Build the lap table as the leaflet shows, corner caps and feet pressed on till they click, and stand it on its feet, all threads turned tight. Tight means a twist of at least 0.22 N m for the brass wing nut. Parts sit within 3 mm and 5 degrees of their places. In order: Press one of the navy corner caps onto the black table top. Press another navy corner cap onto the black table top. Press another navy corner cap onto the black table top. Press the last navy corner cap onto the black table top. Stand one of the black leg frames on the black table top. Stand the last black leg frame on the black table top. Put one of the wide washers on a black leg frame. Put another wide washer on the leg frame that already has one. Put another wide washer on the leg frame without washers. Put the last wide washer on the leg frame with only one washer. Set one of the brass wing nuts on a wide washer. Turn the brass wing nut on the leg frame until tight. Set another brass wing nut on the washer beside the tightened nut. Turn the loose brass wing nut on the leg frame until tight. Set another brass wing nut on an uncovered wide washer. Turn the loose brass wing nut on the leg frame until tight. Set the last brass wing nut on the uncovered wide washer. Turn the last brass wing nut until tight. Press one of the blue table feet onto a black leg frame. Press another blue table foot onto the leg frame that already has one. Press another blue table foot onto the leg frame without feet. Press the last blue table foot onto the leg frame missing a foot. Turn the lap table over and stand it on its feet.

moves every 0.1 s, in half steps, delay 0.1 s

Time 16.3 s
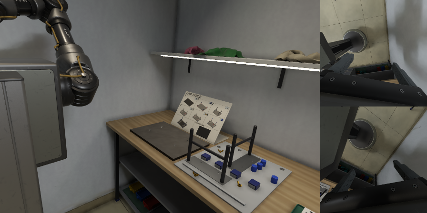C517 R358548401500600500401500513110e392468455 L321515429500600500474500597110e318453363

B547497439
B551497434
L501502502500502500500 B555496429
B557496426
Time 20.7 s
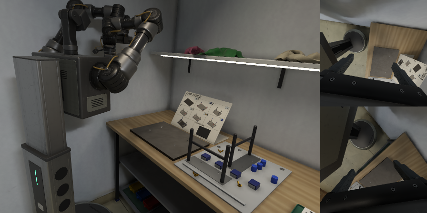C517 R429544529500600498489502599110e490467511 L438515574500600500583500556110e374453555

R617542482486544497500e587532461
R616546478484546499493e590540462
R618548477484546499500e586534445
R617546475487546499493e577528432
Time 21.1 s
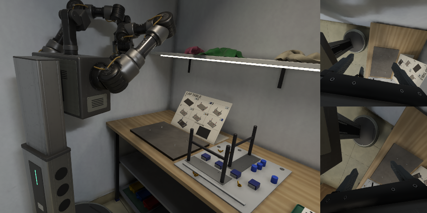C517 R451552525500599487519513597093e506472502 L439515574500600500583500556110e374453555

R614546475491546501500e579536428
R613548473494548502494e573534420
R612550471499546503500e569542413
R609552471504546502493e570556408
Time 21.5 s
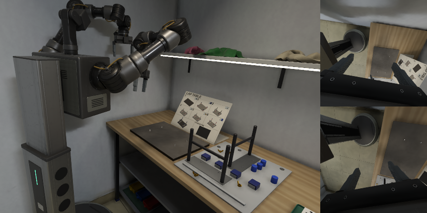C517 R476562519492598480551521584080e523479487 L438515574500600500583500556110e374453556

R608556469507548503500e568568402
R608556466508548502493
R607556465510546500500
R605556461512546499494
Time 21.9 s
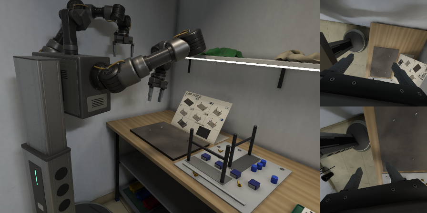C517 R498574512484598488576520562066e537493466 L439515574500600500583500556110e374453556

R605554459510546498500
R608552456508546497496
R609550454508546497500
R608550452507546495500e497566412
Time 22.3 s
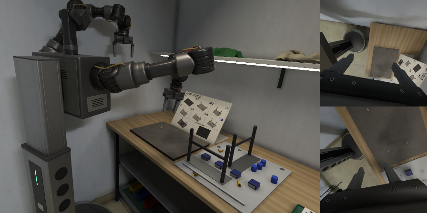C517 R520586503481598501592517535056e543510443 L439515574500600500583500556110e374453556

R608550449504546495500e492558422
R608548449504544495500e490554436
R609550446503544493500e488548448
R609550446500542493500
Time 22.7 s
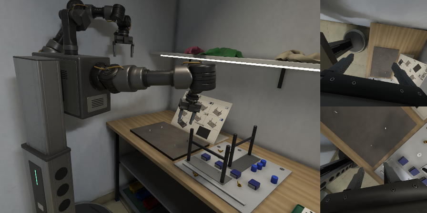C517 R542597492484598510599515504056e541524427 L439515574500600500583500556110e374453555

R608548442497542492500
R608544438496542491500
R604540433494540492500
R604540425493542493500
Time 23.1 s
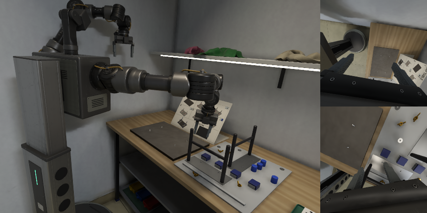C517 R564607479491599512596512473056e539531420 L439515574500600500583500556110e374453556

R600538423491542494500
R599534422488540494500
R597536418487542495500e515502539
R593538421489542495500 Le502500499
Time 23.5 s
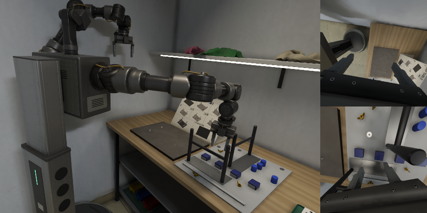C517 R584616462497600507584507446056e540532421 L439515574500600500583500556110e374453556

R580540433491538497500e518514558 Le499498503
R561540451492530496500
R532542476495518496500
R515532497498508497500
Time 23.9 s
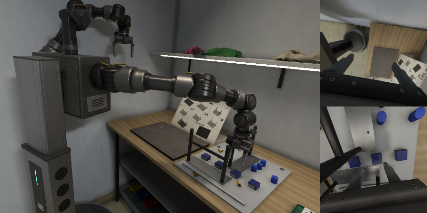C517 R599625446499600501566501425056e543534433 L439515574500600500583500556110e374453555

R504520502
R501508502
R501502502502500499500
hold
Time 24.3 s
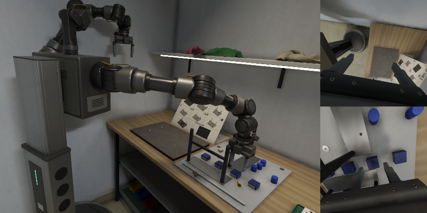C517 R601630446500600499563500423056e544537436 L439515574500600500583500556110e374453555

R498500501
hold
hold
hold
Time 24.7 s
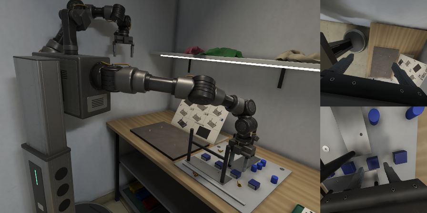C517 R601630446500600500563500423056e544537435 L439515574500600500583500556110e375453555

R498514501
R497528502
R497532502
R498528501500500500491
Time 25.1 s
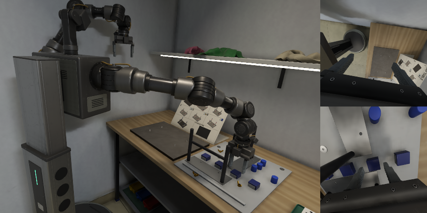C517 R600634446500600500563500423056e544538436 L439515574500600500583500556110e375453555

R499522498
R499514498
R498506501
hold
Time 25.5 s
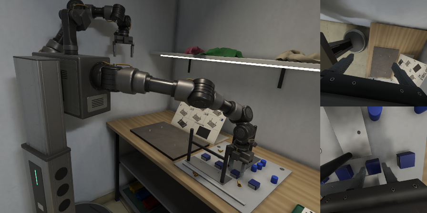C517 R600638446500600500563500423047e544541437 L439515574500600500583500556110e374453555

hold
R500498500500500500460
R500498500500500500460
R500500500500500500490
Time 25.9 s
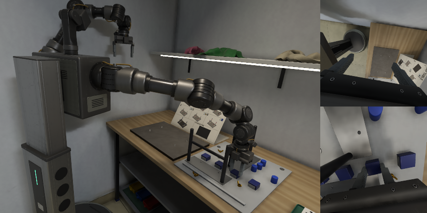C517 R600638446500600500563500423038e544541437 L439515574500600500583500556110e374453555

R500500500500500500490
R500500500500500500490
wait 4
R499490498
R499482498
R498478501
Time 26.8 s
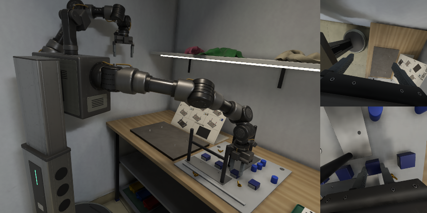C517 R600637446500600500563500423038e544540437 L439516574500600500583500556110e374453555

R498476501
R498476501500498500500
R497476502500496500500
R492478503500494500500
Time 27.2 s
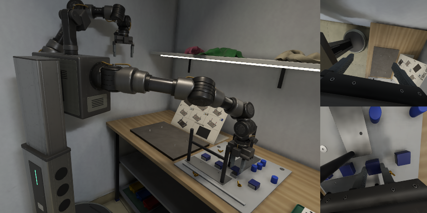C517 R600633446500600500564500423038e544538435 L439515574500600500583500556110e375453555

R491480504501492502500
R488482508503490501500
R485480510503490501500
R479478515503488501500
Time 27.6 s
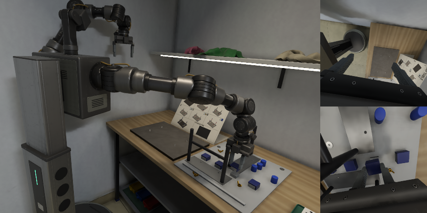C517 R599629447500600501568501427038e543536432 L439515574500600500583500556110e375453555

R469474522504486502500
R450468537504476502500
R431464558507466503500
R418468574505458504500
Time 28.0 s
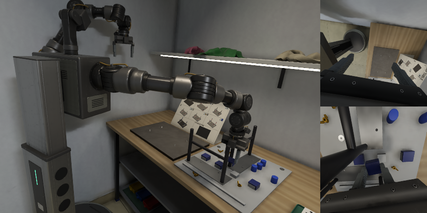C517 R592623452499600503576503435038e541534425 L439515574500600500583500556110e375453555

R412474583502454503500
R409484593499448503500
R410492594498444504500
R413496592498442504500
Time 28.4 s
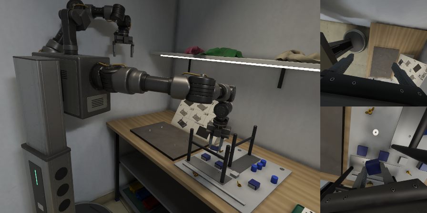C517 R575618469497600504593505463038e540533422 L438515574500600500583500556110e375453555

R416500585499444503500
R413502585498442501500
R406504585500438500500
R401504586500434500500e515484577
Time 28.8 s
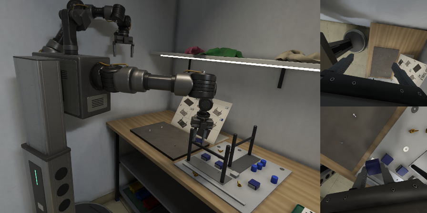C517 R557617488495600501600505504038e543531432 L439515574500600500583500556110e375453555

R402504583500432500500
R401504581501432497500
R398508578502434499500
R398506581502434499500
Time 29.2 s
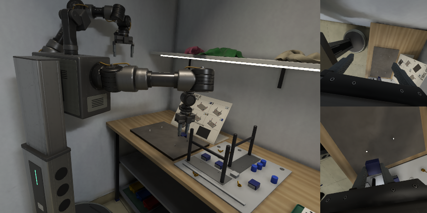C517 R537618505497600498586504551038e546529451 L439515574500600500583500556110e375453555

R398506581501434502500e488490620
R398508578501434502500e481490620
R398508578503434501500e469498624
R399508575503436501500e459504623
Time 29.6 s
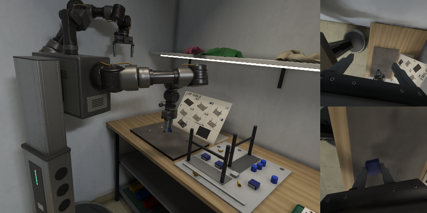C517 R516620522498600498552503585038e544527475 L439516574500600500583500556110e375453555

R398508573503438501500e451500622
R396510575503438501500e441502621
R393512574502438499500e433510617
R393514570503438501500e427512609 Le501502497
